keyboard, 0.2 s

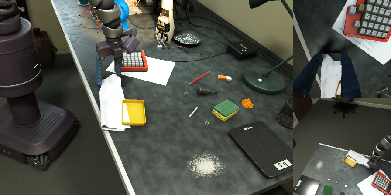R -78 693 942, 7 100 4, 89 -8 45, 76. Camera 713, 5 65 76, 100 -8 0

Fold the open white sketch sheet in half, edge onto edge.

> r12
